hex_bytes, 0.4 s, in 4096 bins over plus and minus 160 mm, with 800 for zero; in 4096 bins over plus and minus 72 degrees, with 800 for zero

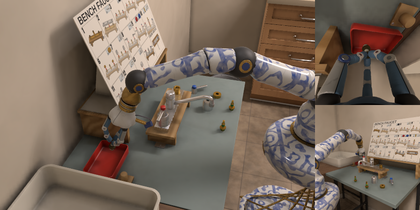R -169 777 809, -38 92 -5, -55 -27 -79, 4, tips 0 -9 145, 9 5 146, -9 5 146. Base. Camera 871, -1 61 79, 100 2 0

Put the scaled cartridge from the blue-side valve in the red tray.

8A97939B1800800800FFF8008008008008008008108107FA800800800
